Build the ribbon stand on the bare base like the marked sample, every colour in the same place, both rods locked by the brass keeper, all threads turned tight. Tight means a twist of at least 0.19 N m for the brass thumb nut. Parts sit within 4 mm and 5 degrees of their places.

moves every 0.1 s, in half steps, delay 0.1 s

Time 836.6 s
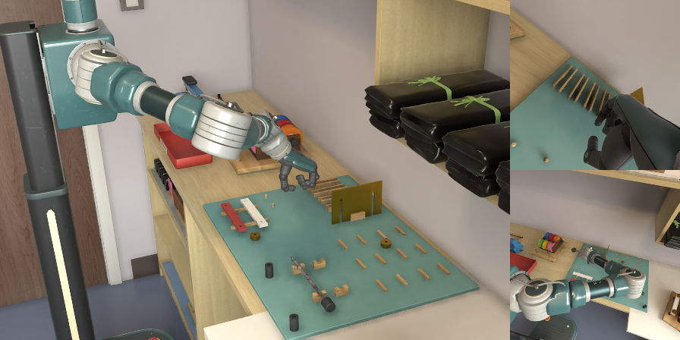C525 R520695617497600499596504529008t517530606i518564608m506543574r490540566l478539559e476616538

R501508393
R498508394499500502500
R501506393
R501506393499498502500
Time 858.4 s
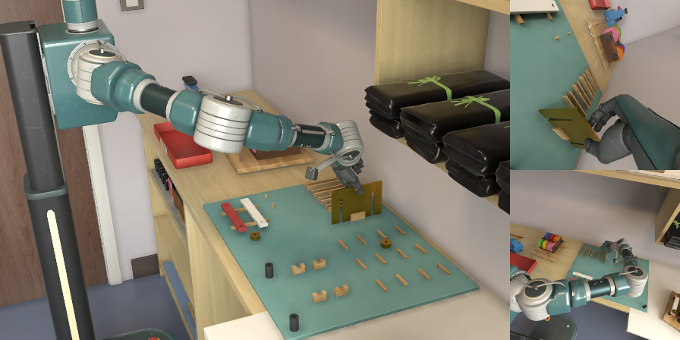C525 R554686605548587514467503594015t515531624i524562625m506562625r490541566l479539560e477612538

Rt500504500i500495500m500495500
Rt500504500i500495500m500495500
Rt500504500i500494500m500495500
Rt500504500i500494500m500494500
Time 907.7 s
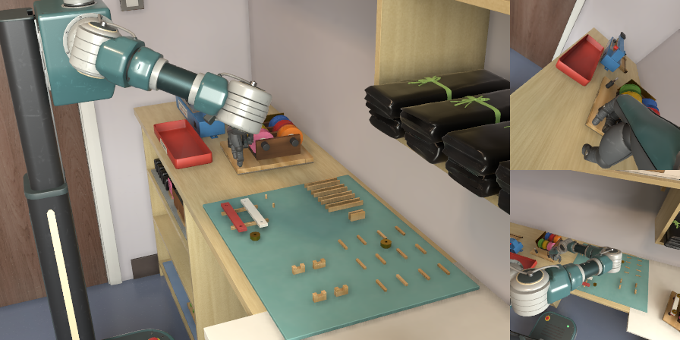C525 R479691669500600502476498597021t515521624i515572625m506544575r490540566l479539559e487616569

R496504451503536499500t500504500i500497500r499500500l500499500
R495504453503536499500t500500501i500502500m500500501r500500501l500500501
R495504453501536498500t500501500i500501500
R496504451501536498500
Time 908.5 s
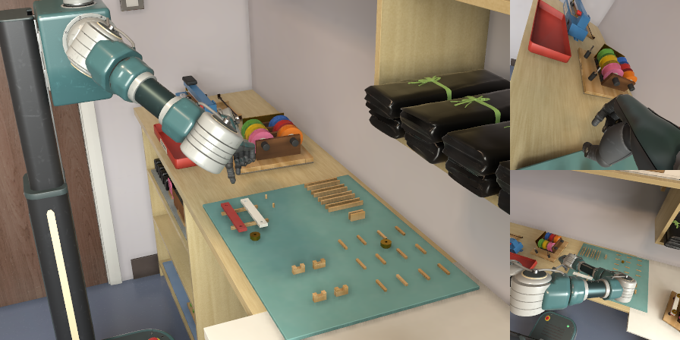C525 R478693646503600504533495594018t515524625i516570625m506543574r490540566l479539560e471624543

R495506453501536498500
R495506453501536498500
R496504451501536498500
R496504451501536498500
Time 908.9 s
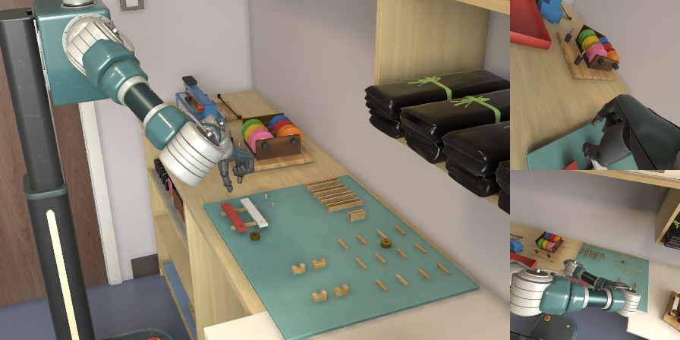C525 R477695635505600504557494582018t515524625i516570625m506543574r490540566l479539560e462626534

R496504451501536498500
R495504453501534498500
R495506453501534498500
R496506451501536498500
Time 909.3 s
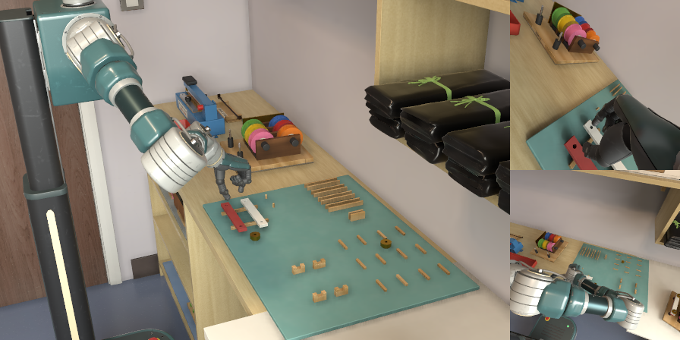C525 R477695624507600503576492564017t515524625i516570625m506543574r490540566l479539560e454625527

R496506451501536498500
R496504455501534498500
R495504457501530498500e488486485
R496508469500522500500
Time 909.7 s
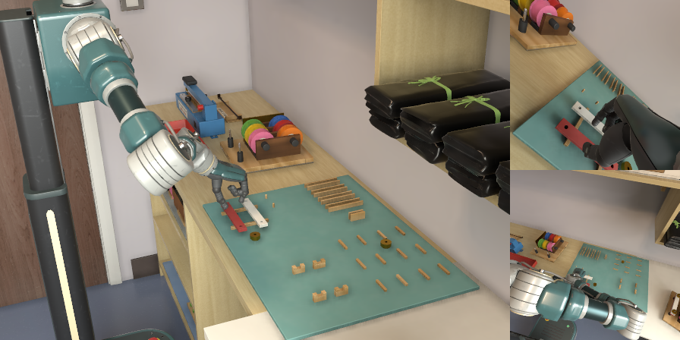C525 R476697613509600503590491542017t515524625i516570625m506543574r490540566l479539560e448625523

R497510483500514500500
R496508494500508500500
R498502499
hold
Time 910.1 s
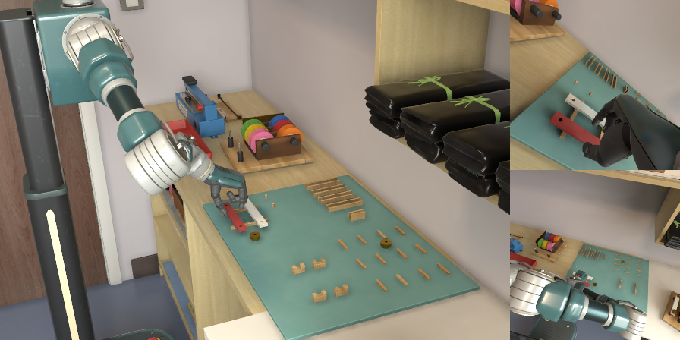C525 R476698609509600502594491533017t515524625i516570625m506543574r490540566l479539560e447624522

hold
R497510501
R497522501499498502500
R497526501
R499520502
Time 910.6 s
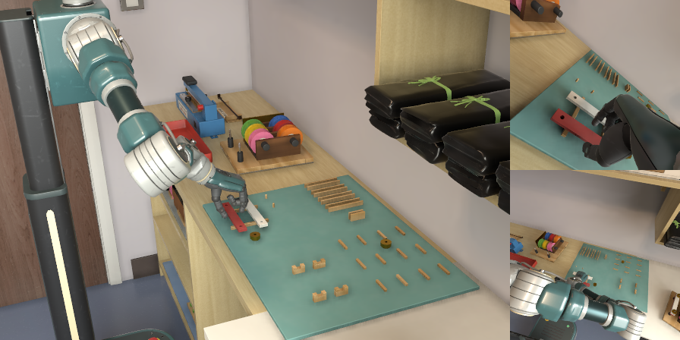C525 R476701609508600502594492534017t515524625i516570625m506543574r490540566l479539560e447625522

R497510501
R496502503
hold
Rt500503500i500498500
Rt500506500i500496500
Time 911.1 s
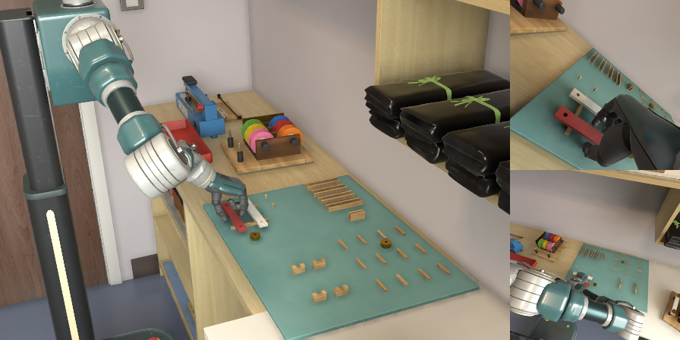C525 R476704609508600502594492534017t515524625i516570625m506543574r490540566l479539560e447626523

hold
Rt500505500i500496500
Rt500505500i500496500
Rt500505500i500496500
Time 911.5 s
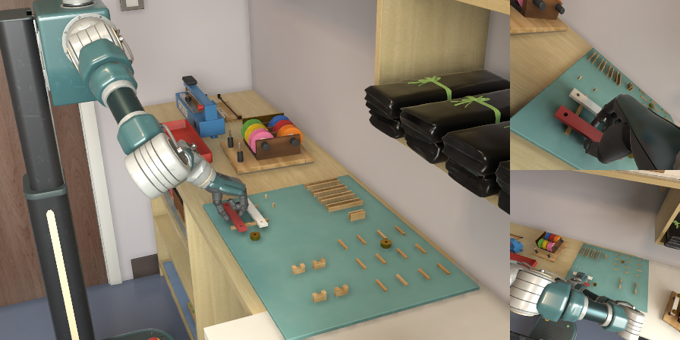C525 R476704609508600502594492534010t515530625i516566625m506543574r490540566l479539560e447626523

Rt500503499i500498499r500500499
Rt500507498i500493498m500500498r500500498l500500498
Rt501511496i501488496m500500497r500500497
Rt501512496i502488496m500500497r500500497l501500497
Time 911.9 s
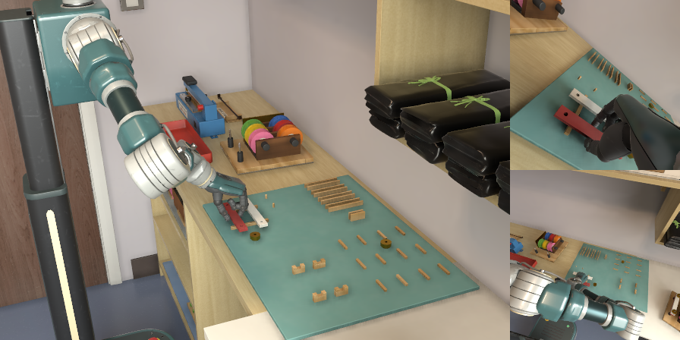C525 R476704609508600502594492534008t515531625i515565625m506544574r490540566l479539559e447626523

Rt501513496i502487496m500500497r500500497
Ri502488497m500500497r500500497l501501498
Rm500500497r500500497l501500498
Rm500500497r500500497l500500498
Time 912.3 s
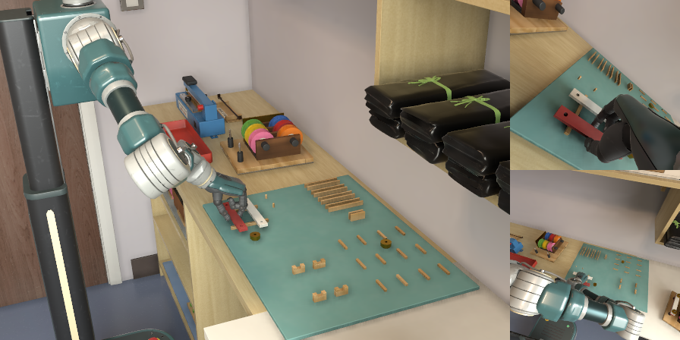C525 R476704609508600502594492534007t515532624i515564625m506544570r490540562l479540556e447626523

hold
R499496502m500500497r500501497l500500498
R498484508
R497470519m500500497l500501498
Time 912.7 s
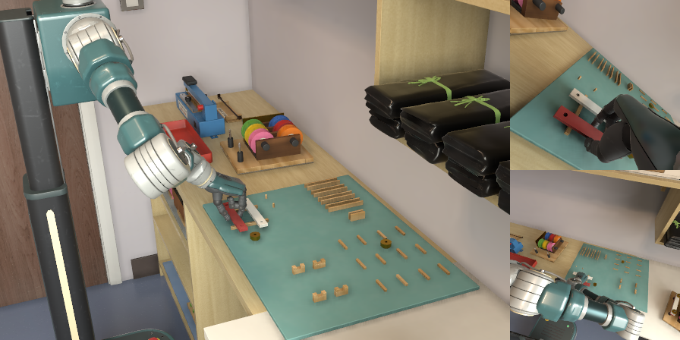C525 R476703609508600502594492534007t515532624i516564625m506544566r491540559l479540554e447626523

R495470549500502500500
R498478580m500501498r499501499l500501499
R499480596500502500500
R499482600e531566585
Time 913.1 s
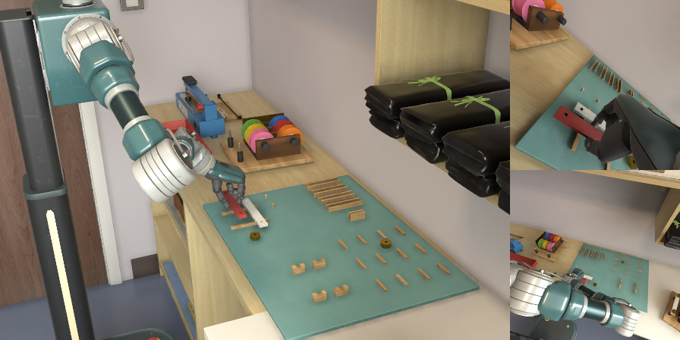C525 R476698619508600502594492533007t515532624i516564625m506544563r490541557l478541552e450633529

R499482600498502499500r500501499l500501499e533562595
R499482600498504499500e528556599
R496482601e522548603
R496482601500502500500e519540604
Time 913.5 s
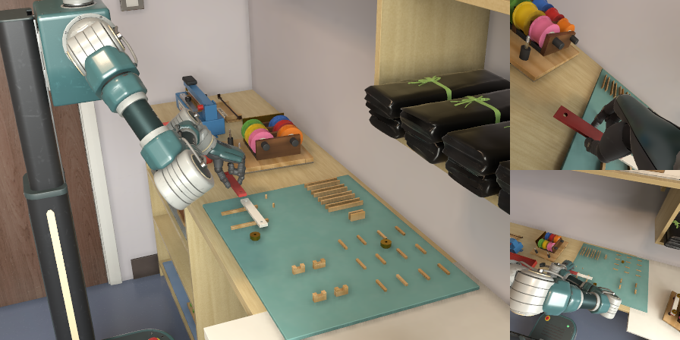C525 R476694641508600501595492531007t515532624i516564625m506545563r490542556l478542551e456647550

R497482599500502500500e516532605
R499482600500502500500e514524606
R498482602500502500500e508518607
R498482602500504500500e505510606
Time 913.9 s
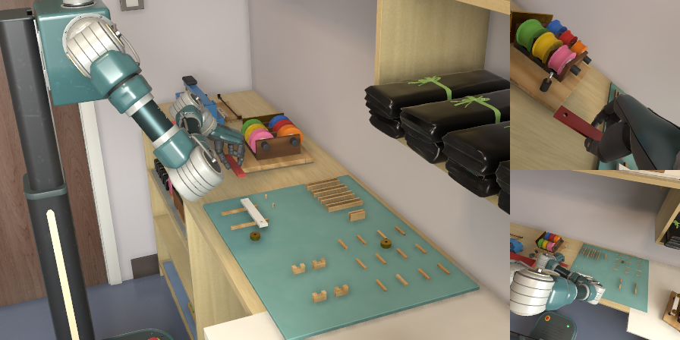C525 R476691663508600501595492530007t515532624i516564625m506545563r490542556l478542551e459654573

R499480600e503502605
R497480599e500496601
R497482599502502501500e496490601
R497482599502504501500e494484600
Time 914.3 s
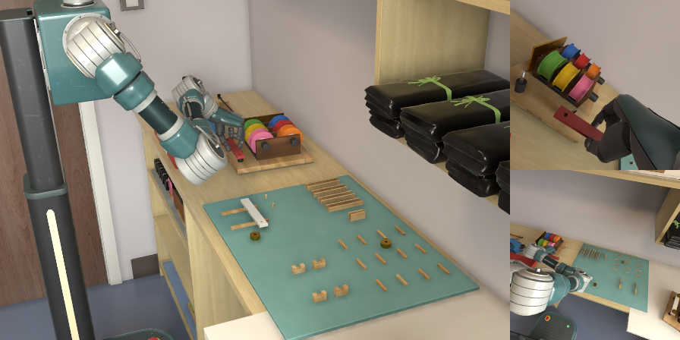C525 R476687685507600500596493528007t515532624i516564625m506545563r490542556l478542551e460655596

R496484597e503470596
R497486586e520454584
R497498559e525454557
R498510530500502500500e518468531
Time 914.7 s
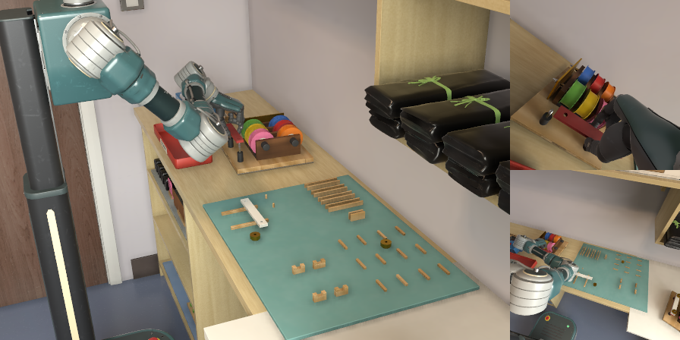C525 R475684703507600500596493526007t515532624i516564625m506545563r490542556l478542551e461649617

R499510511e509486513
hold
hold
hold
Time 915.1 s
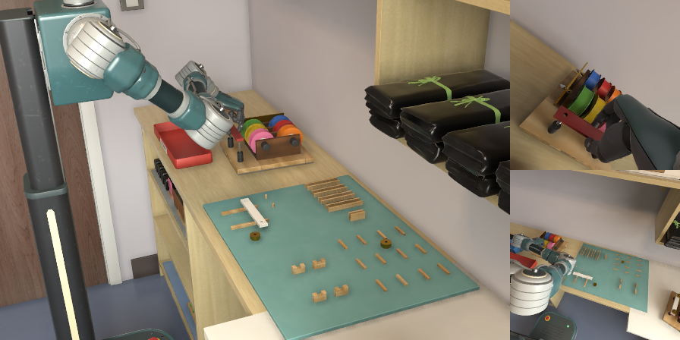C525 R475685710507600500597493525007t515532624i516564625m506545563r490542556l478542551e463645621

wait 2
R498500499
R498504499e507492499
R497506496e511488501
R499506497497500501500e511488501
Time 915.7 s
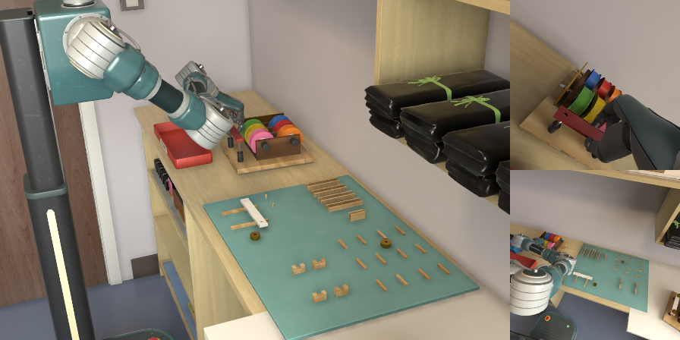C525 R475686710507600500597493525007t515532624i516564625m506545563r490542556l478542551e464644621

R496508498e510490503
R497506501e510488503
R498506499e511488501
R498506499e511488501
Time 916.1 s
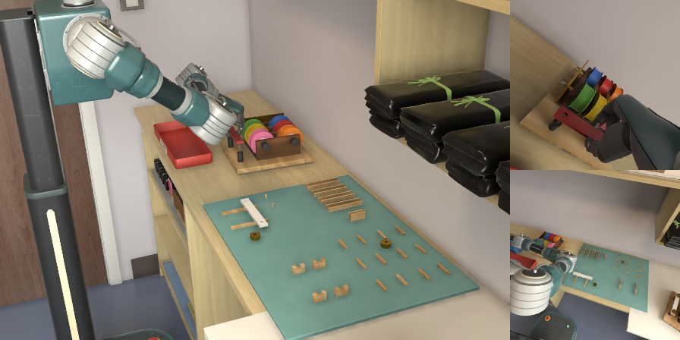C525 R475687709506600499597494525007t515532624i516564625m506545563r490542556l478542551e466642622

R498506499e506492501
R498508499
R498510499
R498512499
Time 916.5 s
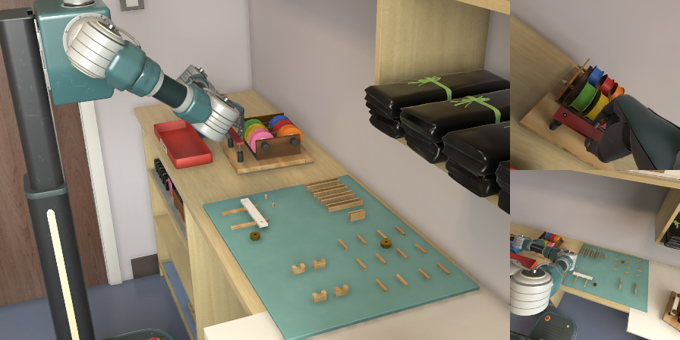C525 R475689709506600499597494525007t515532624i516564625m506545563r490542556l478542551e467640622

R498510499
R498510499
R498510499
R497512501
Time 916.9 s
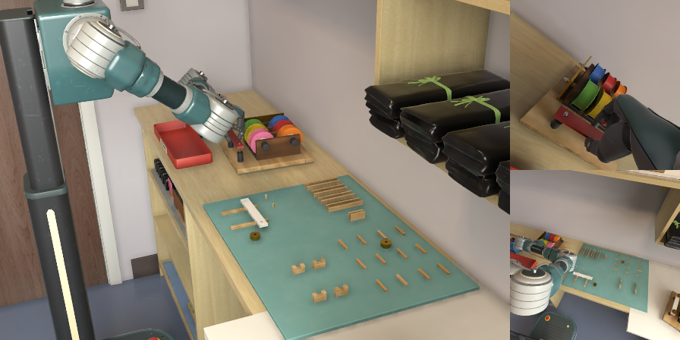C525 R475692709506600499597494525007t515532624i516564625m506545563r490542556l478542551e466641621

R498498499t502513496r500501500
hold
hold
hold
